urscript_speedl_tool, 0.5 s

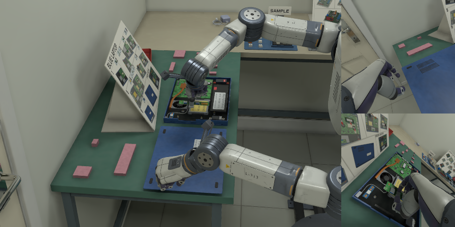R 47 877 1497, -1 100 5, 10 -5 99, 4, tips 18 32 106, 18 59 108, 7 44 69, -10 41 62, -22 40 56. L -29 858 1036, -3 94 35, 99 8 -14, 16, tips 15 -25 124, 15 -69 125, 6 -43 74, -10 -40 66, -21 -39 59. Base. Camera 929, -2 52 85, 100 4 0

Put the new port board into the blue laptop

speedl(in_tool([0.018, -0.064, 0.051, -0.05, -0.10, 0.11]), a=5) # right
rq_move(252) # right
set_thumb([0.000, 0.000, 0.000]) # right
set_index([0.000, 0.000, 0.000]) # right
set_middle([0.000, 0.000, 0.000]) # right
set_ring([0.000, 0.000, 0.000]) # right
set_little([0.000, 0.000, 0.000]) # right
speedl(in_tool([0.000, 0.000, 0.000, 0.00, 0.00, 0.00]), a=5) # left
rq_move(211) # left
set_thumb([0.000, 0.000, 0.000]) # left
set_index([0.000, 0.000, 0.000]) # left
set_middle([0.000, 0.000, 0.000]) # left
set_ring([0.000, 0.000, 0.000]) # left
set_little([0.000, 0.000, 0.000]) # left
set_base([0.000, 0.000, 0.000])
